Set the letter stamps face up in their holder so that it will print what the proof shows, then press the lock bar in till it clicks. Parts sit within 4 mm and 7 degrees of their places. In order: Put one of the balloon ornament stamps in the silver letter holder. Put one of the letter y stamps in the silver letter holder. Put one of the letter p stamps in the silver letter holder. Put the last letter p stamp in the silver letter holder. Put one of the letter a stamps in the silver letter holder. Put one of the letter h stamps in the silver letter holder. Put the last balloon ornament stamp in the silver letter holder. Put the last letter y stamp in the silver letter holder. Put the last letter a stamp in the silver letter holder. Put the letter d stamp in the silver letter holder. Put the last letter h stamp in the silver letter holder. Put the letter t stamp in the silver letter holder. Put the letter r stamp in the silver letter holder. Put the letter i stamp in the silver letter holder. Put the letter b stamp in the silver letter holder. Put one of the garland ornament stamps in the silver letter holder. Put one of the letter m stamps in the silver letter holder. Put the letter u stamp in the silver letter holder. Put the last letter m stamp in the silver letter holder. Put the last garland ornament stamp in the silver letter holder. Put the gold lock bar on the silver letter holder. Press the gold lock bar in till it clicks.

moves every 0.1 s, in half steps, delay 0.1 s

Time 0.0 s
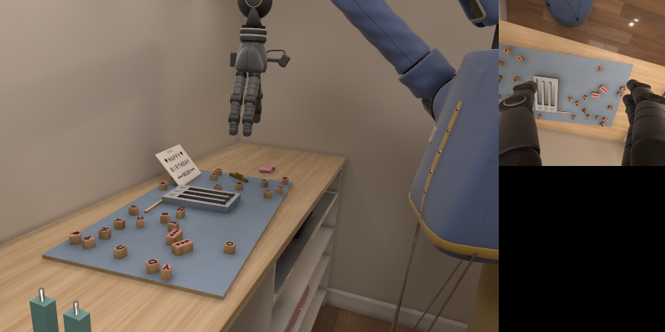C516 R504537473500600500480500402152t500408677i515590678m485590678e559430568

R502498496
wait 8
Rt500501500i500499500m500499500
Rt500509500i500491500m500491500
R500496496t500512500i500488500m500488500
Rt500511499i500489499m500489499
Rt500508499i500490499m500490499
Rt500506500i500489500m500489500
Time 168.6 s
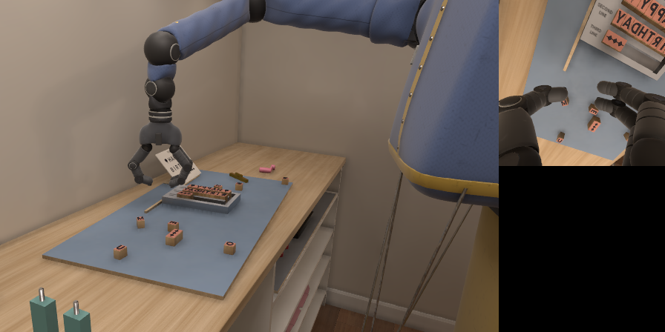C516 R445588495500600500599500516045t500466659i515533661m485533660e503456574

R470532434499474502500
R482534461499488502500
R493524483
R498512495
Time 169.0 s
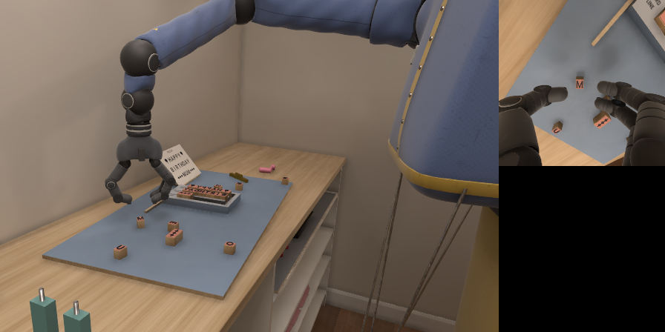C516 R437595480501600501592499538045t500466659i515533661m485533660e494461558

R501504498
hold
hold
hold
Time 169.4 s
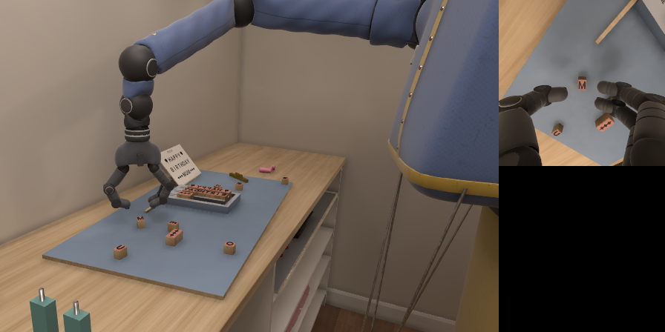C516 R436597479500600500592500538045t500466659i515533661m485533660e494462558

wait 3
R504500497t500510500i500491500m500491500
R504502497t500513500i500487500m500488500
R504506497500498500500i500488500m500488500
R501508498t500500499i500500499m500499499
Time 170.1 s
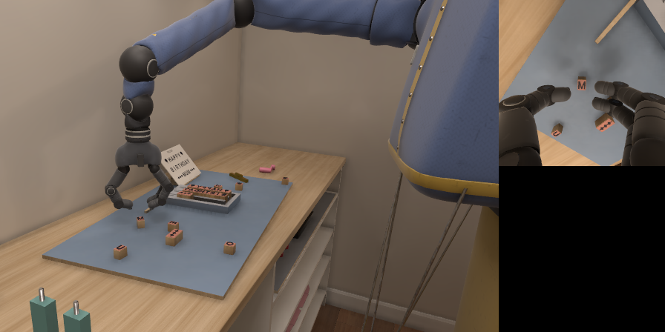C516 R437598480500600500592500538030t500474659i515526661m485526661e494463558

R503514499t500497500i500497500m500497500
R504518497t500499500i500497500m500498500e497510494
R504520497t500503500i500496500
R501518498501498503500t500502499i500499499
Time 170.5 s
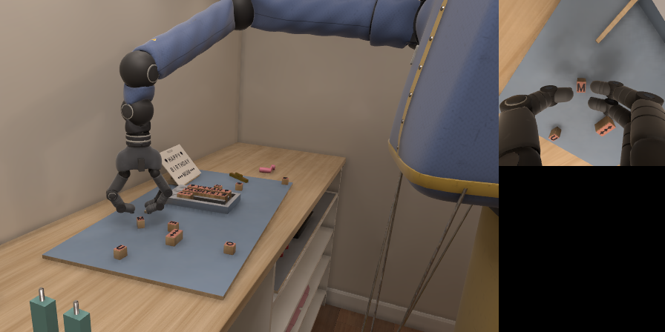C516 R437601480500600500592500539023t500475659i515521660m485521660e494464557

R501516498t500503499i500498499m500497499
R504512497500500500500t500500499i500499500m500499500
R504506497t500502499i500498499m500498499
R501502498t500501501i500501500m500501500
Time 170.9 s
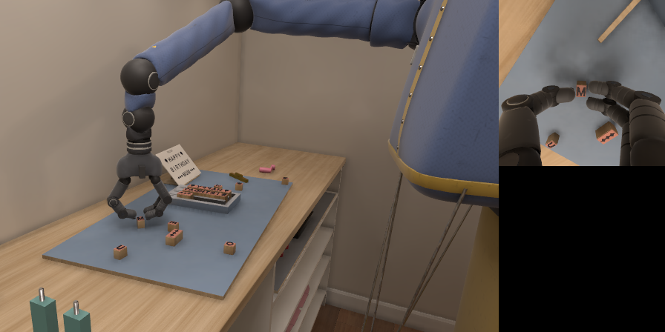C516 R437605480500600500592500540018t500478658i515519660m485518660e493466557

R501500498
Ri500501501
hold
hold
Rt500505500i500495500m500495500
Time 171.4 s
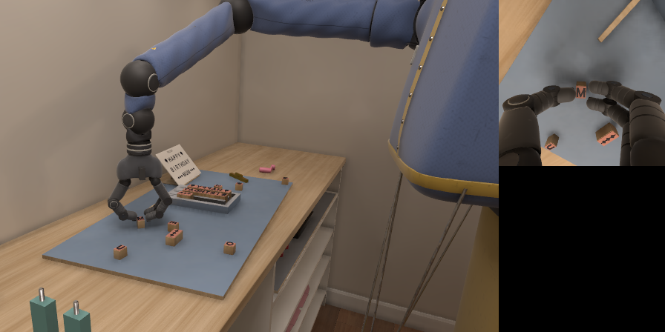C516 R437606480500600500592500540018t500479659i515519660m485519660e493467557

hold
Rt500505500i500495500m500495500
Rt500499500i500495500m500499500
Rt500500499i500499499m500499499
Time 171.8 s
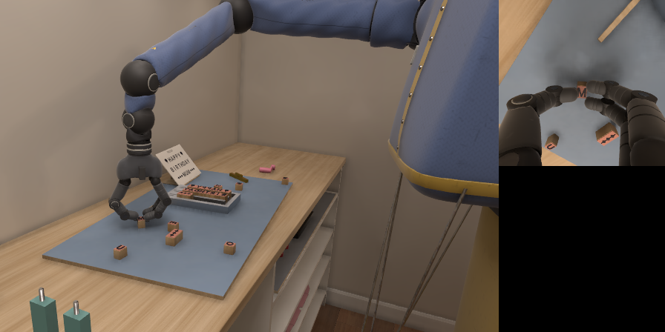C516 R437606480500600500592500540011t500483659i515516661m485516660e493467557

Rt500503498i500498498m500498499
R501494498t500504498m500498499
R501484498t500504498i500497499m500497499
R504466500
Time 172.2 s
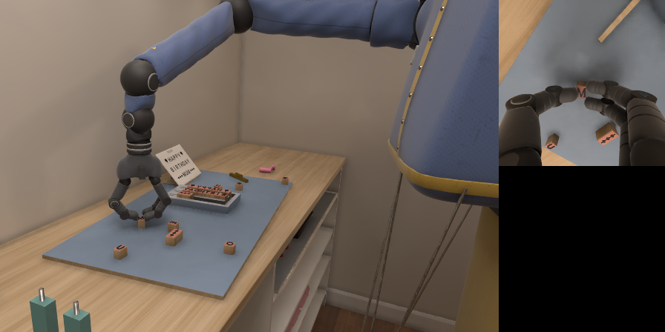C516 R437605480500600500592500540011t500482659i515515660m485515660e493467557

R509446505500504500500
R522436523500514500500i500497498
R541438550500530500500
R557452572501540498500
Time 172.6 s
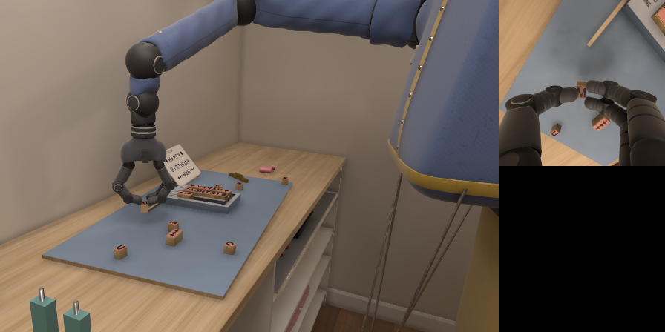C516 R440594484499600500595501532011t500482659i515515660m485515660e496461562

R564468583499546497500e551488591
R571482588499548497500
R572494586501546498500
R567506582501544498500
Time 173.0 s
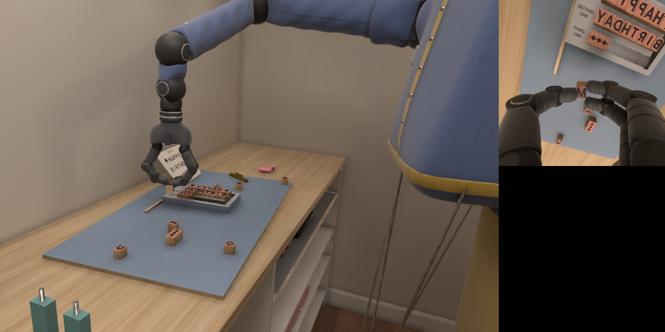C516 R454588502499600500600501498011t500482659i515515660m485515660e507457582

R560516574501540498500e554520572
R547524560501528498500e543518555
R532526538501514498500
R518522521501506498500
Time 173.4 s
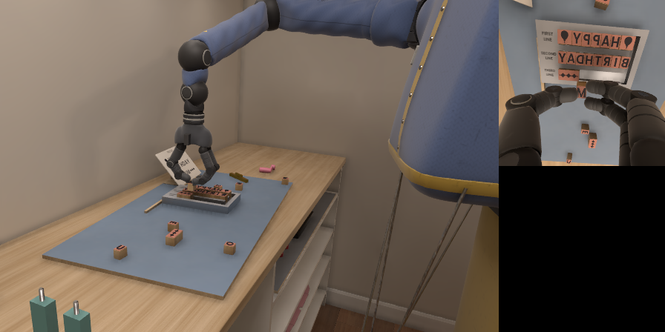C516 R466592517499600500596501473011t500482659i515515660m485515660e519461599

R510514507
R503506499
R502500496
hold
